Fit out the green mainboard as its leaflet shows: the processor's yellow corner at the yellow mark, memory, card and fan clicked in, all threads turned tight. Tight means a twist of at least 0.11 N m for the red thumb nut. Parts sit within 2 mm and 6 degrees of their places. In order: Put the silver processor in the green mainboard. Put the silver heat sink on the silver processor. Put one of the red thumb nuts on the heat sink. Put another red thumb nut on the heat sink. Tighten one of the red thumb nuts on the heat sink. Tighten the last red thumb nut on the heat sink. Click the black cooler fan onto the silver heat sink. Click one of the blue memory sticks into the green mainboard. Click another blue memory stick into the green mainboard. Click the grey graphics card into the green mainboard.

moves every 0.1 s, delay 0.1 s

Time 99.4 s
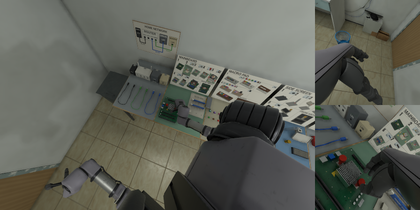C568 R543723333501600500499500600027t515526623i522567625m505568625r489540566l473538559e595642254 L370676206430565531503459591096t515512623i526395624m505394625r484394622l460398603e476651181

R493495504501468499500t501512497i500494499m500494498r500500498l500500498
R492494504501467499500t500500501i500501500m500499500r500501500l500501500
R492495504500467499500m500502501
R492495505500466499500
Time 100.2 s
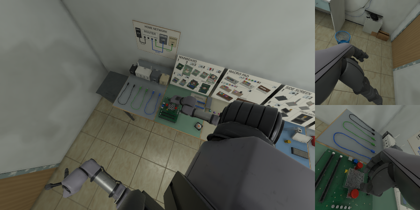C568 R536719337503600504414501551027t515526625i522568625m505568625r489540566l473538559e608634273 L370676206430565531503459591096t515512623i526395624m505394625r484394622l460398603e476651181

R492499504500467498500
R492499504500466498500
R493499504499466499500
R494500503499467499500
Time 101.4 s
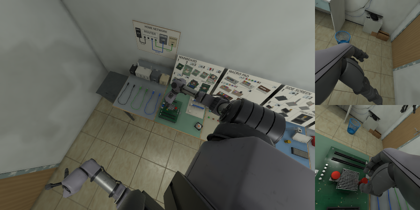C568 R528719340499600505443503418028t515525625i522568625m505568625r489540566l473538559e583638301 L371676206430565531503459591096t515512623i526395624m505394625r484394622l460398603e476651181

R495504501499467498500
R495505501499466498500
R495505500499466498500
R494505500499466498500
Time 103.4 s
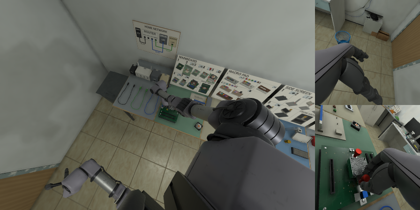C568 R523729341500600500547500412018t515531625i522563625m505563626r489540566l473538559e541641301 L370676206430565531503459591096t515512623i526395624m505394625r484394622l460398603e476651181

R500500500500513500500t500506498i500497499m500496498r500500499
R500500501500522500500t502520492i499492496m500491495r500500497l500500498
R500500500500530500500t504529488i499487495m500486493
R500500500500541501500t503523491i499489496m500488495r500500497l500500497
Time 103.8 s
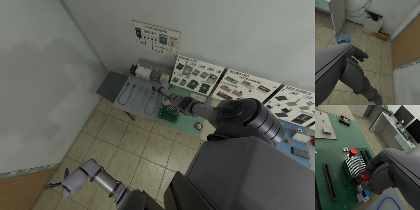C568 R523729341500600501516500401013t515533624i522562625m505562625r489540564l473538558e546641303 L370676206430565531503459591096t515512623i526395624m505394625r484394622l460398603e476651180

R500500500500550501500t503524490i499487495m500488494r500500497
R500500500500554501500t504528488i499485495m500486494l500500498
R500500500500555501500t504531486i499484494m500484492r500500497l500500498
R500500500500555501500t505532485i499483494l500500498
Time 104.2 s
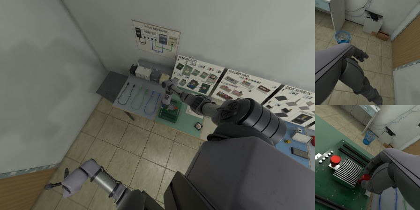C568 R524729341501600501443501418013t515534624i522562625m505561625r489540561l473538555e568642302 L370676206430565531503459591096t515512623i526395624m505394625r484394622l460398603e476651180

R499500500500555501500i499483493r500501497l500501498
R499500500500556501500m500484492r500501497l500501498
R499500500501554501500l500501498
R499500500501552501500
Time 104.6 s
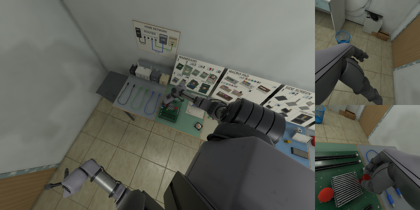C568 R524729340501600500401501485013t515534624i522562625m505561625r488541557l473539553e589640291 L370676206430565531503459591096t515512623i526395624m505394625r484394622l460398603e476650180

R499500500501550501500r500501499l500501498
R499500501501547500500
R499500501501543500500
R499500501501542500500
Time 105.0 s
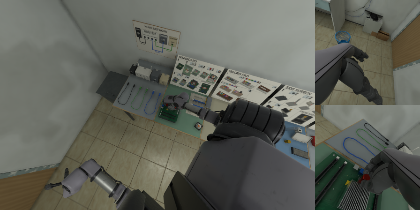C568 R523729340500600499415501553013t515534624i522562625m505561625r488542556l472540551e591644274 L370676206430565531503459591096t515512623i526395624m505394625r484394622l460398603e476650181

R499500502501540500500
R498500502501541500500t503529486i499485494m500486493r500501499
R499500502501543500500t504532485i499483494m500485493
R499500502501549499500t504533484
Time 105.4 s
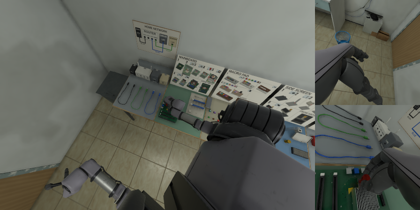C568 R523729340499600499461500592013t515533624i522561625m505561625r488543555l472540551e583648263 L371676206430565531503460591096t515512623i526395624m505394625r484394622l460398603e476650181

R499500502500554499500
R500500502500555500500
R500500503501556499500
R500500503500556499500
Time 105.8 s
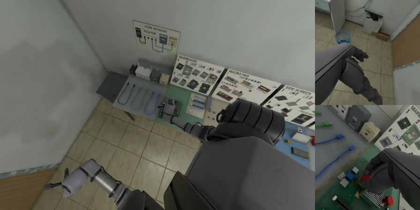C568 R523729340499600500540500592013t514533624i522561625m505561625r488543555l472540551e566651262 L370676206430565531503460591096t515512623i526395624m505394625r484394622l460398603e476651181

R501500502499555499500
R501500502499556499500
R501500502499555499500
R501500501499556499500t507533485
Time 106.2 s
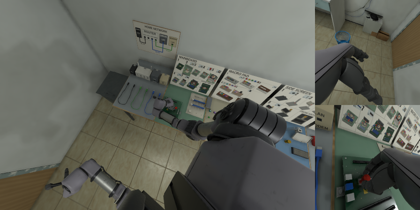C568 R523729341499600501590501544013t513533624i522561625m505561625r488543555l472540551e552651270 L370676206430564531503459591096t515512623i526395624m505394625r484394622l460398603e477651181

R501500501498557499500
R501500501498556500500
R501500501498547500500
R501500500498526500500t507532485i499485494
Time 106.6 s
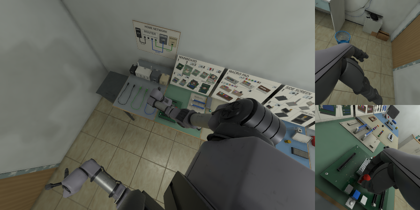C568 R523729341500600501591501459013t514534624i522561625m505561625r488543555l472540551e539646290 L370676206430565531503459591096t515512623i526395624m505394625r484394622l460398603e476651180

R500500500499509500500
hold
hold
R501499500499499500500t504520493i499490497m500491496
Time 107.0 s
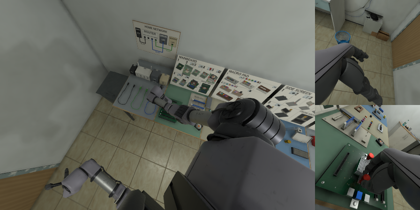C568 R523729341500600501588501452013t515534624i522561625m505561625r488543555l472540551e538645291 L370676206430565531503459591096t515512623i526395624m505394625r484394622l460398603e476651181

Rt500503499i500498499m500498499
R501500501500498500500t499500500i500501500m500501500
R500500501500497500500t500500499
R500499500500493500500t500500499i500501500m500501500
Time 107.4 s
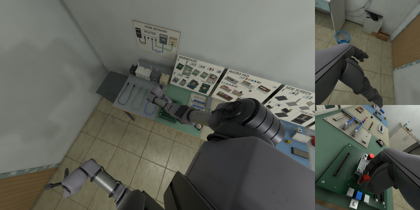C568 R523729341500600500589500454017t514531624i522563625m505563625r488543555l472540551e538645291 L370676206430565531503459591096t515512623i526395624m505394625r484394622l460398603e476651181

R500500500500487500500i500501500m500501500
R500500500500479500500t500497500i500504500m500504500
R499500500500470500500t501494500m500505499r500498504l500499503
R500501499500458500500t501495501r500497506l500499504
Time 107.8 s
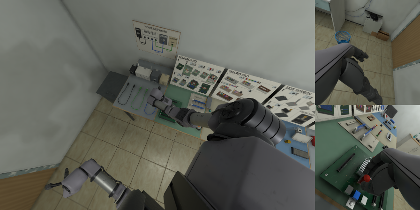C568 R523729341500600500599500483023t515528624i522566625m505567625r488543556l472540551e540647285 L370676206430565531503459591096t515512623i526395624m505394625r484394622l460398603e476651180

R500501499501449500500t500498501m500501500r500498507l500499505
R500501498501446500500r500499506l500499505
R500500499501444500500r500500505l500499504
R500500500501445500500l500499503
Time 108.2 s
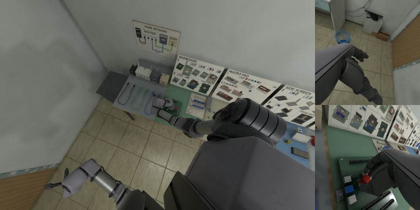C568 R523729341500600500582500557027t515526625i522567625m505568625r489540564l473538558e552651269 L370676206430565531503459591096t515512623i526395624m505394625r484394622l460398603e476651181

R500500499500444500500
R500500499500445501500
R500500499501445501500
R501500499501445501500
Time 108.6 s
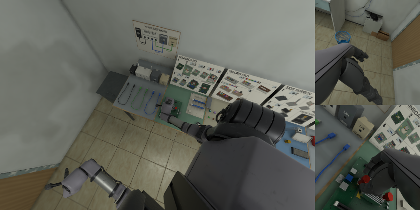C568 R523729341501600500524500597026t515526625i522567625m505568625r489541566l473538559e566651262 L370676206430565531503459591096t515512623i526395624m505394625r484394622l460398603e476651181

R501500499500446501500
R501499501500450502500
R500499501500456502500
R500500501500458501500
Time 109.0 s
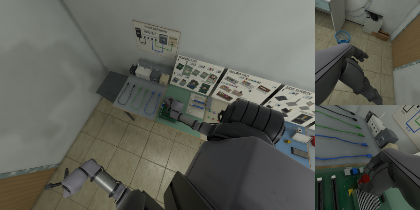C568 R523729340500600501443500582026t515526625i522567625m505568625r489541566l473538559e585647265 L370676206430565531503459591096t515512623i526395624m505394625r484394622l460398603e476651180

R500500500499459500500
R500499501499459500500
R500499501499457501500
R500499500499456501500
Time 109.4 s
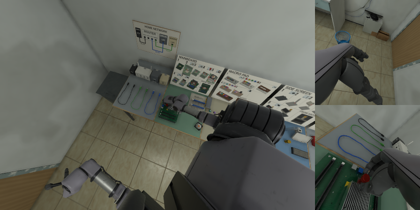C568 R524730340501600501406500535026t515526625i522567625m505568625r489541566l473538559e592643279 L370676206430565531503459591096t515512623i526395624m505394625r484394622l460398603e476651181

R500499500498453501500
R499499501498449500500
R498498502499446500500
R498498501498445501500
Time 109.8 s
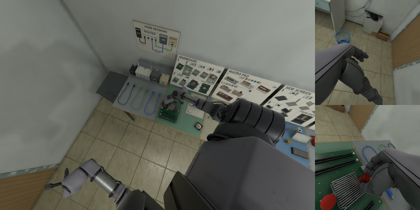C568 R524730341501600502407501462026t515526625i522567625m505568625r489541566l473538559e585641295 L370676206430565531503459591096t515512623i526395624m505394625r484394622l460398603e476651181

R499499500498444500500
R499498501499444500500
R499499500499444499500
R499499500499444499500
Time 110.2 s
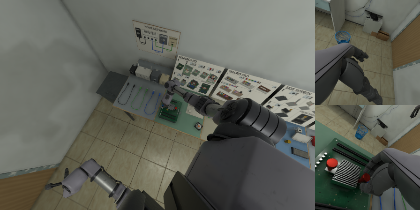C568 R524730341499600502466501406026t515526625i522567625m505568625r489541566l473538559e561642303 L371676206430565531503459591096t515512623i526395624m505394625r484394622l460398603e476651180

R498499499499445498500
R499499499500445498500
R498498499500452498500
R499498500499471498500
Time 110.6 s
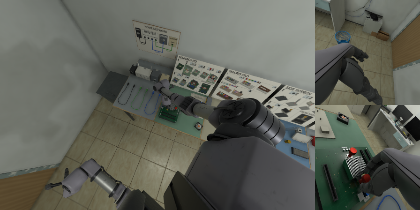C568 R523730346498600501537501407026t515526625i522567625m505568625r489541566l473538559e546642309 L373677208429564529501459591096t515512623i526395624m505394625r484394622l460398603e480651185

R500499500
hold
hold
R500500499500501500500t500503500i500498500m500498500
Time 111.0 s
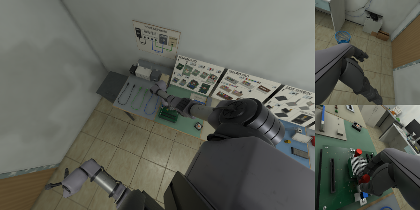C568 R523729341500600500549500413026t515526625i522567625m505568625r489541566l473538559e540641301 L370676206430565531503459591096t515512623i526395624m505394625r484394622l460398603e476651180

R500500500t500506500i500495500m500495500
R500500500501502500500
R500500500500504500500t500505500i500495500m500495500
R500500500500507500500t500505500i500499500m500495500
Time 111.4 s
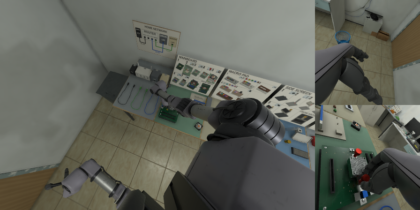C568 R523729341500600501547501412018t515531625i522563625m505563625r489541566l473538559e541642301 L370676206430565531503459591096t515512623i526395624m505394625r484394622l460398603e476651180

R500500500500512500500t501507498i500498499m500498499
R500501499500522500500t503520493i499490497m500491496r500500498l500500498
R500501500500531500500t504531485i499484494m500486492r500500497
R501500499500541501500t505534483i499482493m500484492l500500497
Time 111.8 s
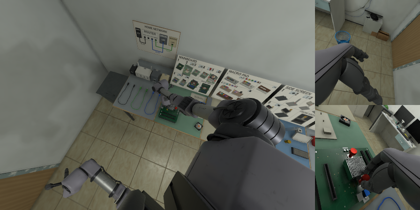C568 R523729341500600501523501403014t515533624i522562625m505562625r489541565l473538558e544641302 L370676206430565531503459591096t515512623i526395624m505394625r484394622l460398603e476651180

R501500499500551501500t505534484i498481493m500483492r500500497
R500500499500555501500t505534484r500500497l500500498
R500500499500555501500l500500498
R500500499500555501500r500500497l500500498
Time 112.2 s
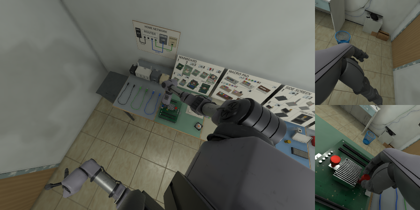C568 R524729341501600501443501418013t515534624i522561625m505561625r489541561l473538555e568642302 L370676206430565531503459591096t515512623i526395624m505394625r484394622l460398603e476651180

R499500499500556501500
R499500499500554501500t505533485i499483494m500485493r500501497l500501498
R499500500501555501500
R499501500501552501500t505531486i499484494m500486493r500501498l500501498
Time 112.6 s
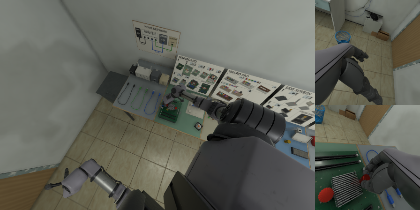C568 R524729340501600499401501486013t515534624i522561625m505561625r488541557l473538553e589640291 L370676206430565531503459591096t515512623i526395624m505394625r484394622l460398603e476651180

R499501500502550501500t504529487i499485494m500487494r500501499
R499500500502546500500t504529488r500501499l500501499
R499500500502543500500
R499500501501541500500l500501499
